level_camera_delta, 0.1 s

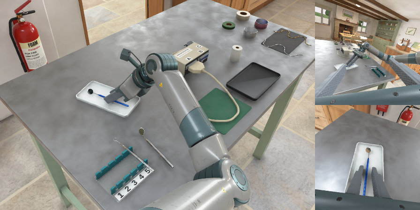R -145 612 679, -63 71 31, 45 0 89, 24. L -506 365 446, 96 11 25, 27 -37 -89, 128. Camera 634, 1 69 72, 100 -2 0

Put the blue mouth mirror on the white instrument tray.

R501489499500500500500 L500500500
